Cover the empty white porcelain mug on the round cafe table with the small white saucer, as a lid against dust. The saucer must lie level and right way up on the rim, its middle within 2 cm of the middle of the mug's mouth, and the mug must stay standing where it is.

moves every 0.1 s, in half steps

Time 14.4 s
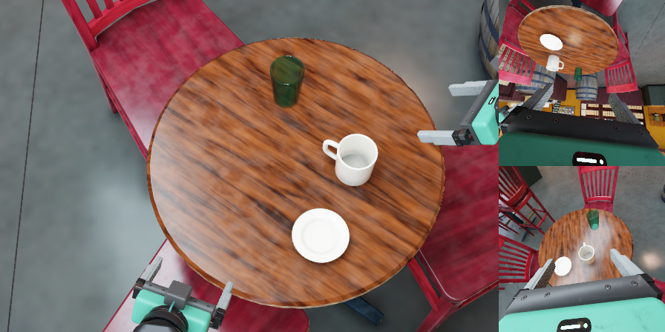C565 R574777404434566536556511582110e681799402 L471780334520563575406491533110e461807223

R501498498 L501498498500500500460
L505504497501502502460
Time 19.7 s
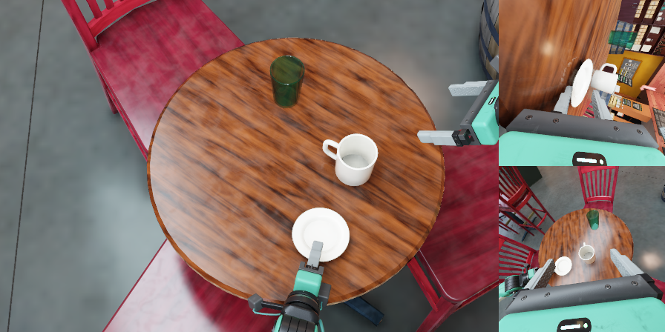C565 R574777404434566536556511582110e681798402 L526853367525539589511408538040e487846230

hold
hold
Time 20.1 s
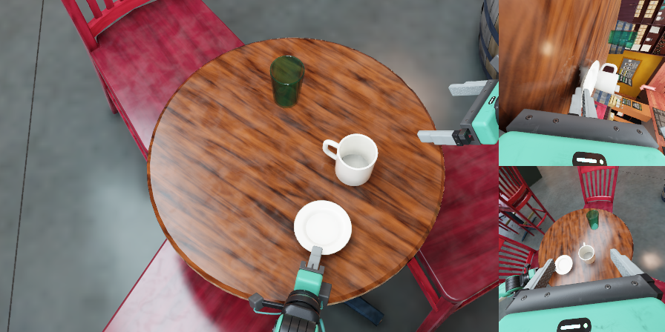C565 R574777404434566536556511582110e681798402 L526853368525539589511408537004e488846230

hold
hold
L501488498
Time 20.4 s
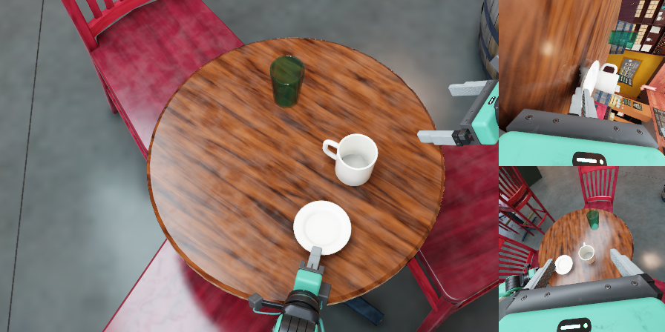C565 R574777404434566536556511582110e681798402 L526853368525539589511408537004e488846231

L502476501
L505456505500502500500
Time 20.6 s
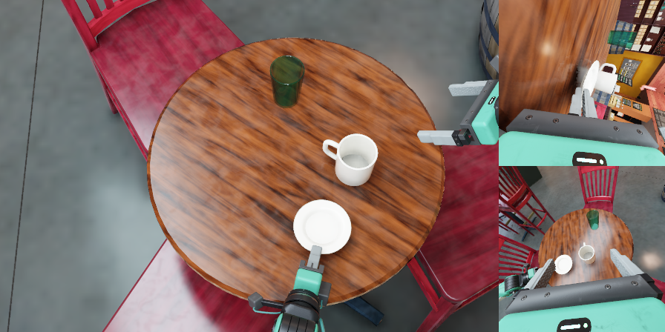C565 R574777404434566536556511582110e681798402 L526851368525539589511408538004e487846231

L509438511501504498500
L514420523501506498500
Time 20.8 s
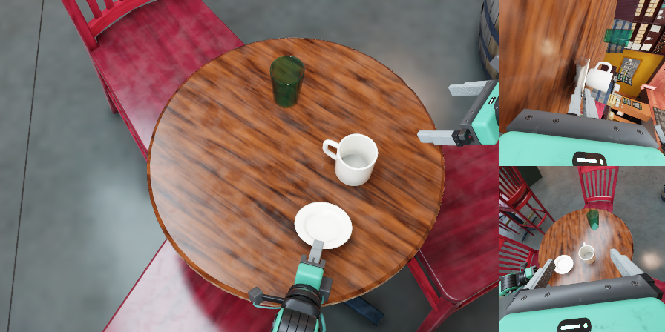C565 R574777404434566536556511582110e681798402 L527846369526539588511408538007e486843234

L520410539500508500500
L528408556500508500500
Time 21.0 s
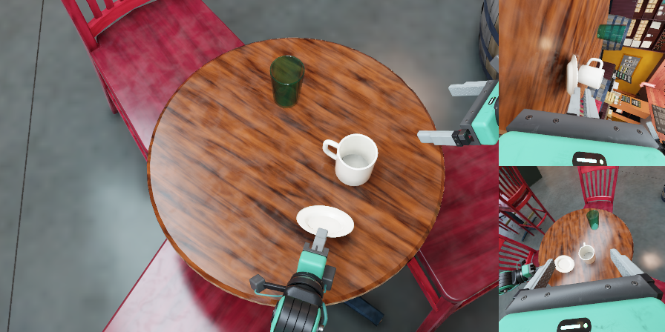C565 R574777404434566536556511582110e681798402 L529836373529539587512408537008e484839240

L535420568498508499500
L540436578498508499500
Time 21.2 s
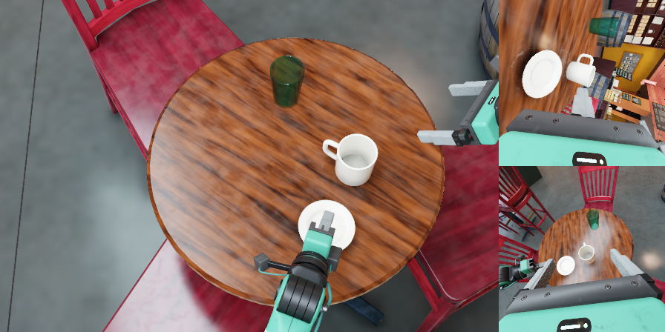C565 R574777404434566536556511582110e681798402 L532828380531540586513408538000e483835250

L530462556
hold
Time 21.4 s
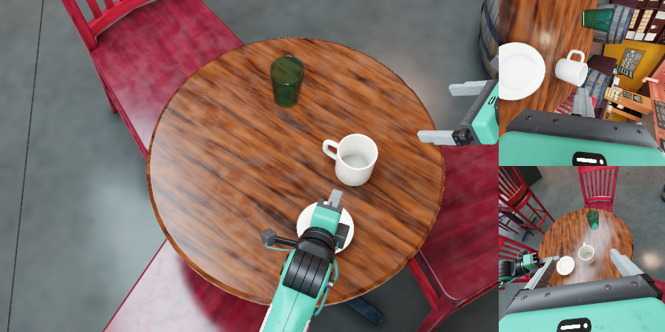C565 R574777404434566536556511582110e681798402 L536824387533540585514409538000e484831259

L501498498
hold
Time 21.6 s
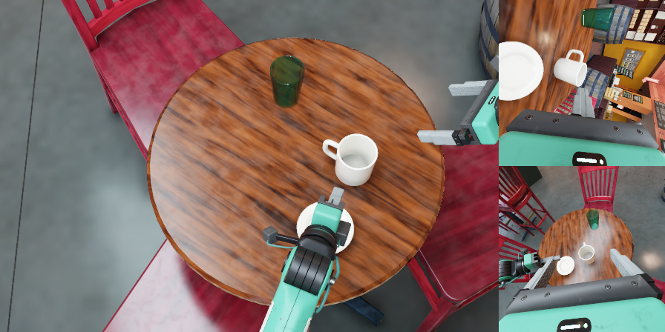C565 R574777404434566536556511582110e681798402 L536824387533540585514408538000e485831259

hold
L501500496500500500540
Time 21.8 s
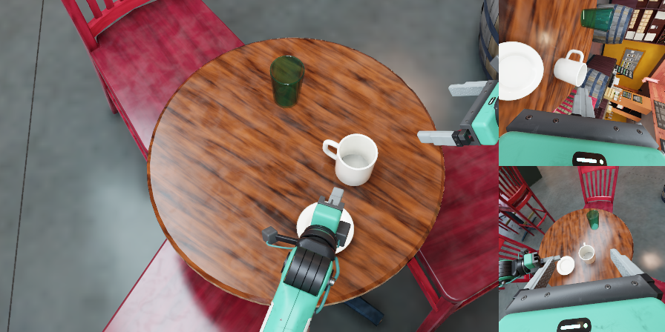C565 R574777404434566536556511582110e681798402 L536824388533540585514408538000e485831259

L498502487500498500500
L493508473500496500500
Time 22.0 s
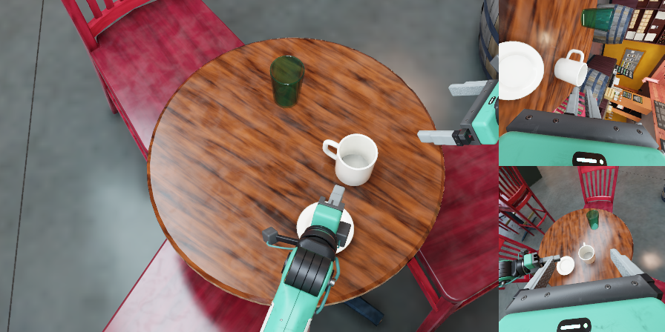C565 R574777404434566536556511582110e681798402 L536824387533540585514409538023e485832258

L487522451502492501500
L482534431502488501500
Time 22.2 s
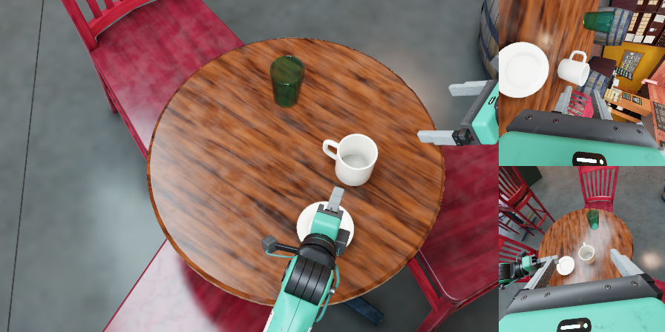C565 R574777404434566536556511582110e681798402 L534826383530540586513408538040e484834254

L479546415502484501500
L478552410502484501500
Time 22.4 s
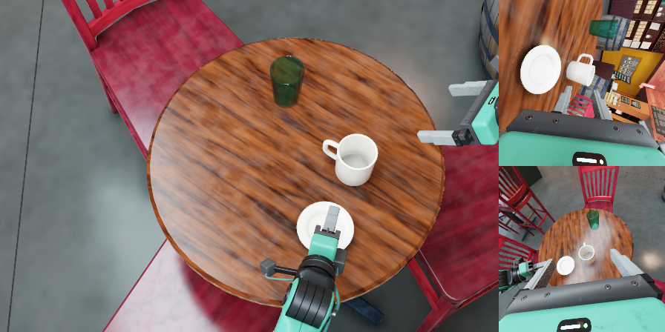C565 R574777404434566536556511582110e681798402 L532831374525540588511408538040e485840244

L480558417500486500500
L481556434500486500500
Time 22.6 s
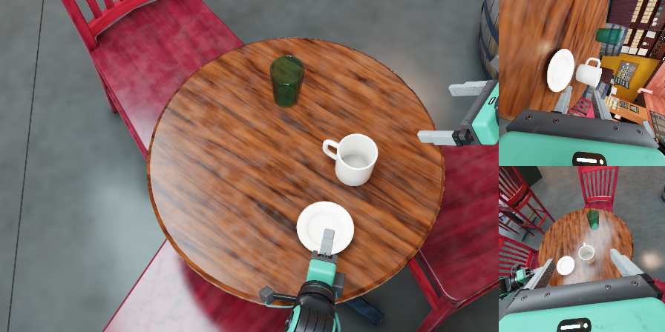C565 R574777404434566536556511582110e681798402 L530837365521539590509408538040e487845234

L487552459500488500500
L493548479500492500500
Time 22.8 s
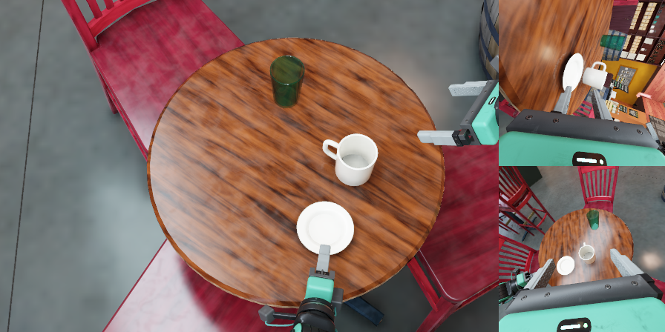C565 R574777404434566536556511582110e681798402 L528843360517539590507408539040e490849227

L499534498502496501500
L501520504
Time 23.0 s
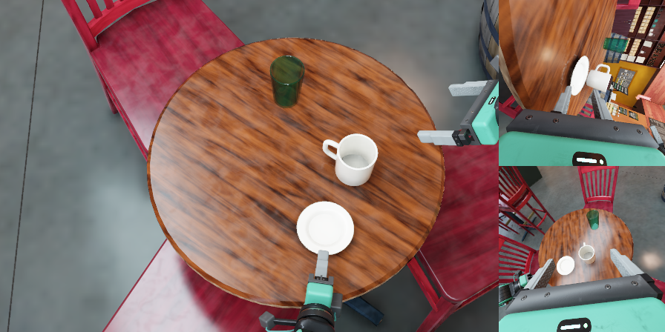C565 R574777404434566536556511582110e681798402 L528847360515539591506408539040e492851225

L501506502500498500500
L500500500
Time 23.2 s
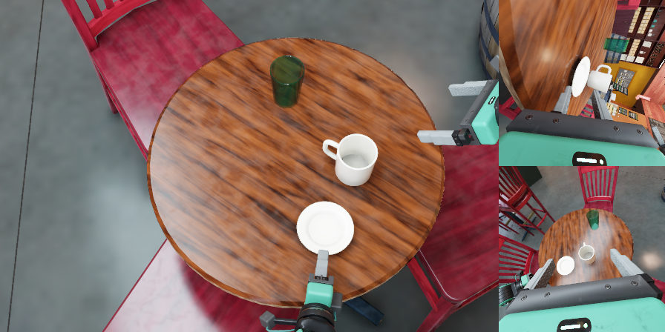C565 R574777404434566536556511582110e681798402 L528848361515539591506408538040e493851226

hold
hold
hold
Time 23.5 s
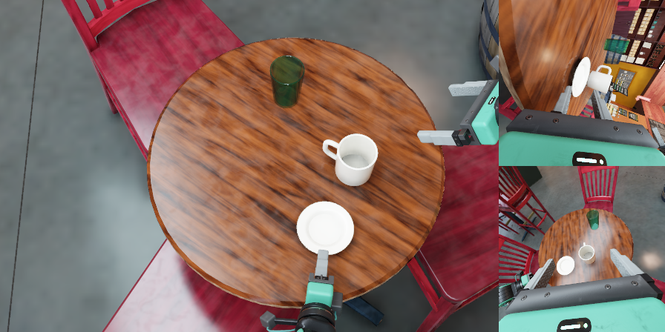C565 R574777404434566536556511582110e681798402 L528848361514539591506408539040e493851226

L501502502
L502508507
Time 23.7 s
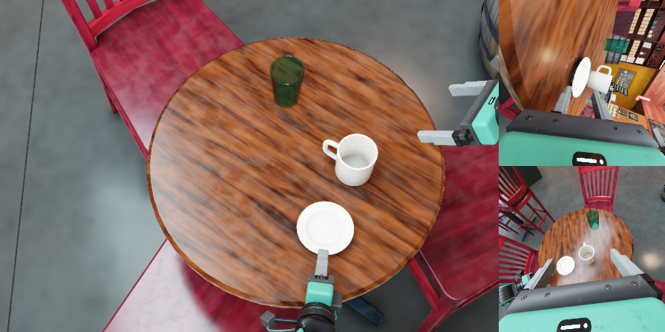C565 R574777404434566536556511582110e681798402 L528848361514539591506408539040e493851226

L504514516
L505518520
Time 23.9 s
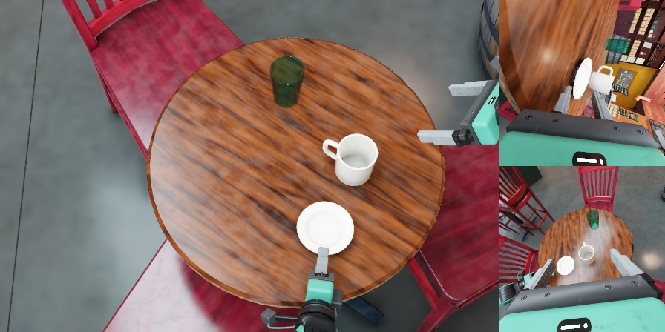C565 R574777404434566536556511582110e681798402 L529850363514539591506408539040e494852227

L504516522
L505512520
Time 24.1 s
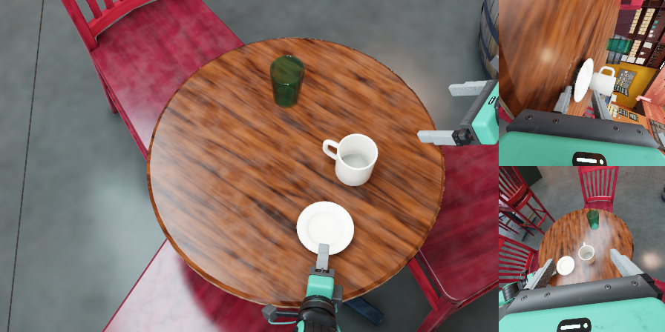C565 R574777404434566536556511582110e681798402 L529852366514539591506408539040e495853229

L503506518
L504502516
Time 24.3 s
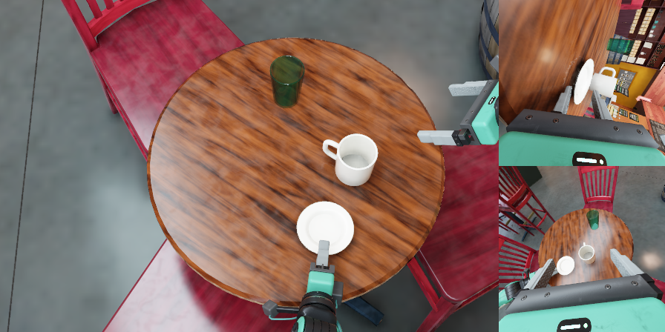C565 R574777404434566536556511582110e681798402 L529853368514539591506408539040e496853231

L504502516
L504502516
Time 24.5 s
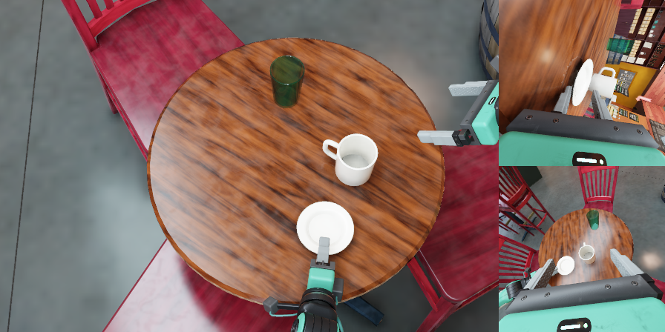C565 R574777404434566536556511582110e681798402 L529853370514539591506408539040e496853233

L502502513
L501504511
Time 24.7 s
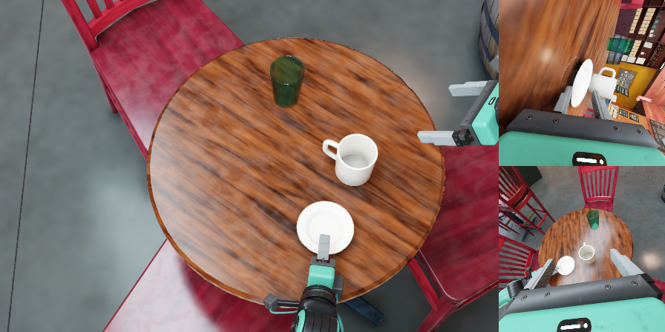C565 R574777404434566536556511582110e681798402 L530853371514539591506408539040e496853234

hold
L501502502500500500460
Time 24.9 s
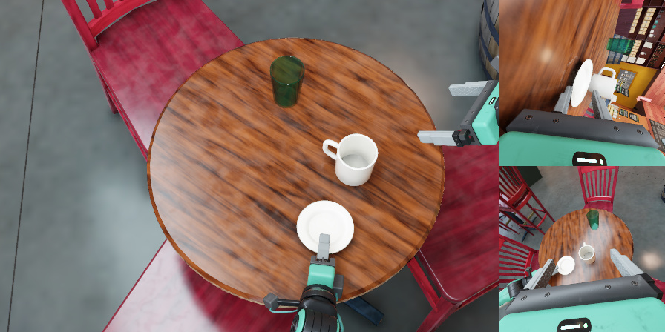C565 R574777404434566536556511582110e681798402 L530853371514539591506408539039e496853235

hold
hold
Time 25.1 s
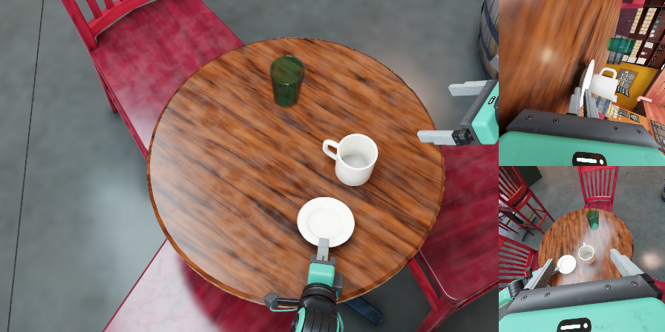C565 R574777404434566536556511582110e681799402 L530854372514540591506408539004e496853235

hold
L501496496
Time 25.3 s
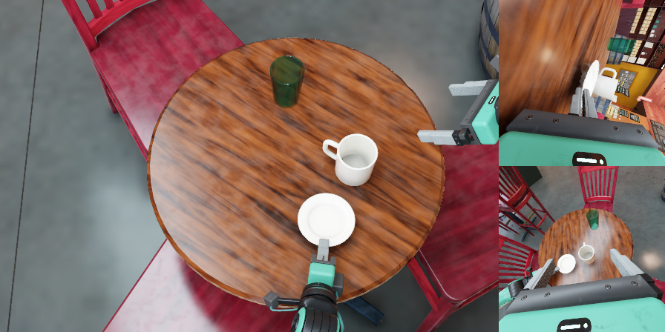C565 R574777404434566536556511582110e681798402 L530853372514540591506408539004e496853235

hold
L501498498
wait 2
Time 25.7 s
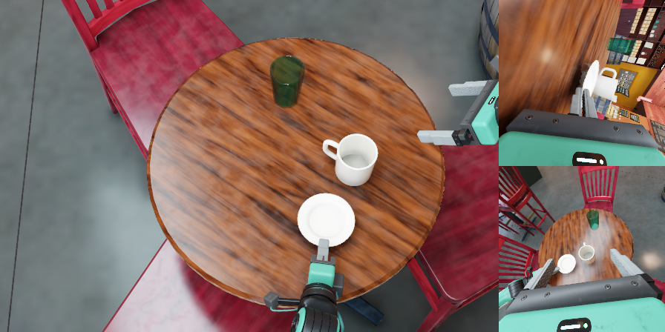C565 R574777404434566536556511582110e681798402 L530853372514540591506408539004e496853235

L501488498
L502478501
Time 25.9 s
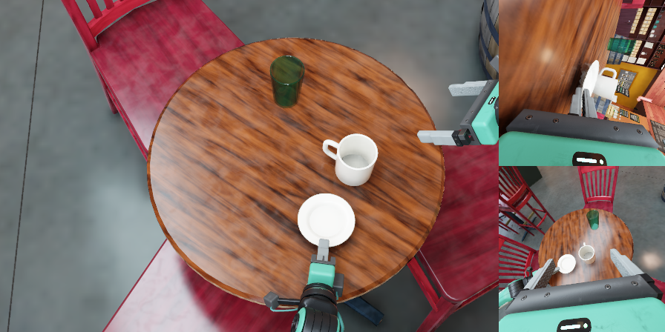C565 R574777404434566536556511582110e681798402 L530853372514540591506408539004e496853235

L503460503502504501500
L506444508502508501500
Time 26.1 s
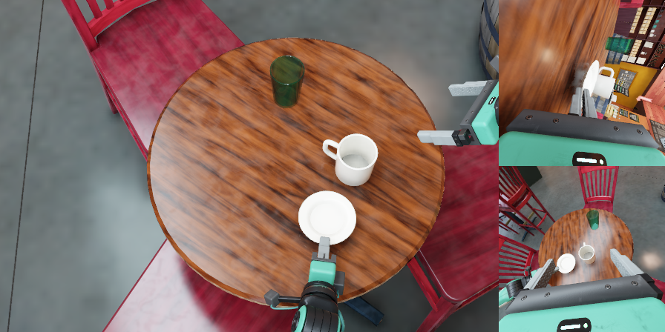C565 R574777404434566536556511582110e681798402 L530850372515539591506408539004e495851237

L509424519501512502500
L516410532500514500500
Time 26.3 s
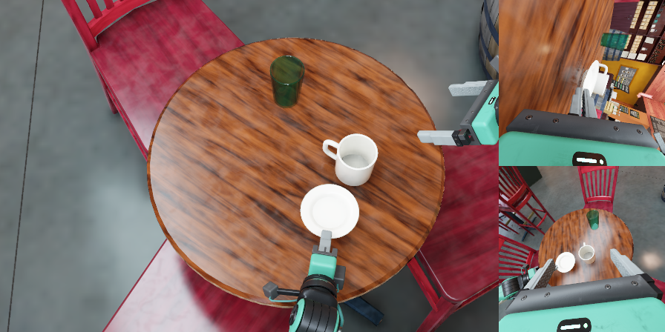C565 R574777404434566536556511582110e681798402 L531843374518539590509408538004e491847240

L522408546500514500500
L529414560500514500500
